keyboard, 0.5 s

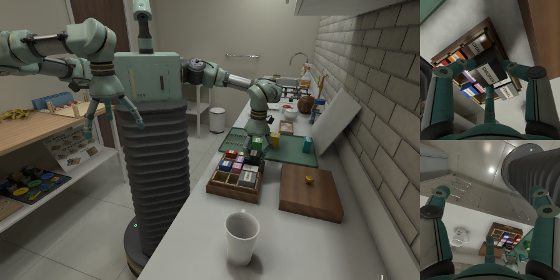R -290 250 603, 0 100 0, 49 0 87, 142, tips 0 -82 146, 71 41 146, -71 41 146. L 182 419 740, 1 100 0, 95 -1 -32, 53, tips 0 32 146, 30 -19 146, -31 -19 146. Base. Camera 533, 1 44 90, 100 -1 0

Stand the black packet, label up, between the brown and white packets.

R> x1 L> f12 x15
